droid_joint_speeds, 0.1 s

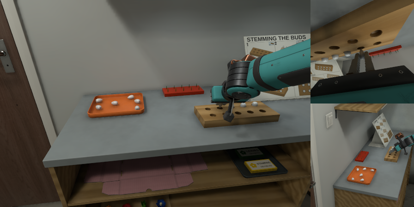R joints -1 -17 136 -58 26 75, 584 -77 848, 67 -37 -64, 48 88 0, 15. Camera 107 411 1155, 82 -37 -43, -42 -91 -3

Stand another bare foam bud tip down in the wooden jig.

[0.00, 0.04, 0.01, -0.09, -0.02, 0.10, 0.88]
